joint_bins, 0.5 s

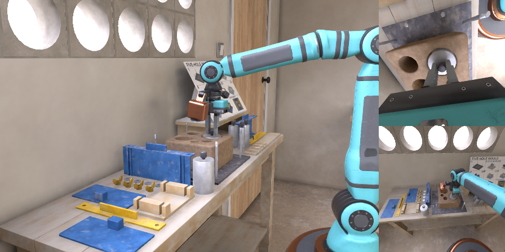R joints -6 -6 110 0 76 -73, 587 57 117, 0 0 -100, -98 19 0, 20. Camera 304 1252 385, 29 -94 -20, -96 -30 -1

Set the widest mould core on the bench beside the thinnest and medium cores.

128 127 118 128 139 128 0
